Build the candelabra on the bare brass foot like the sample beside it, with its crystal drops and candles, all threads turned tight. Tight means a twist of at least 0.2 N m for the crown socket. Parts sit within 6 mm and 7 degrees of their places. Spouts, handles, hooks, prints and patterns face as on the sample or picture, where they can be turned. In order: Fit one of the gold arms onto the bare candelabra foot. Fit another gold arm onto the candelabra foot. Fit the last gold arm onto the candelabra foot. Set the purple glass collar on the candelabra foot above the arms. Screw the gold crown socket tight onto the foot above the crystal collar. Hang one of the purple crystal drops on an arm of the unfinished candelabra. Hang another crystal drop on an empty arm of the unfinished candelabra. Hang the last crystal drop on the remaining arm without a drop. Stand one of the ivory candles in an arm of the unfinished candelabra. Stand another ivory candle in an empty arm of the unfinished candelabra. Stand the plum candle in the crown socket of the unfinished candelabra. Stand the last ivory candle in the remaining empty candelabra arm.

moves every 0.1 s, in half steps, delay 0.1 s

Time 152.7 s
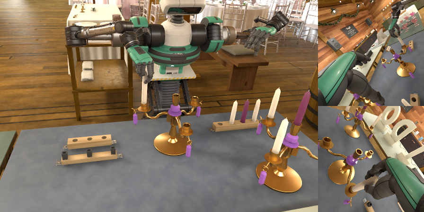C529 R492605492502600496570496429011t515532624i525557626m505559625r490543556l478542551e407581557 L610581533463586466563551559096t515512623i521394624m504394625r487393622l472396602e651590636

R500520500
R500522500
R500522500
R498522499
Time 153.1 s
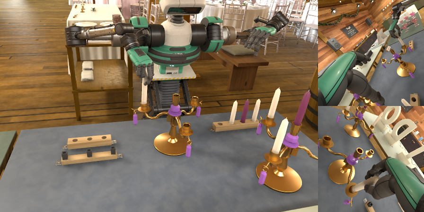C529 R492607492502600496570496429011t515532624i525557626m505559625r490543556l478542551e406582558 L610581534463586466563551559096t515512623i521394624m504394625r487393622l472396602e651590636

R498522499
R498522499
R500524500
R500524500
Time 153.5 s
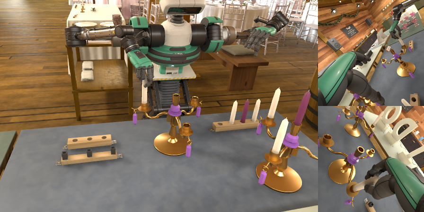C529 R492609492502600496570496429011t515532624i525556626m505559625r490543556l478542551e406582558 L610581534463586466563551559096t515512623i521394624m504394625r487393622l472396602e651590636

R499500497500500500500
R498500499t502526490i497487495
hold
hold
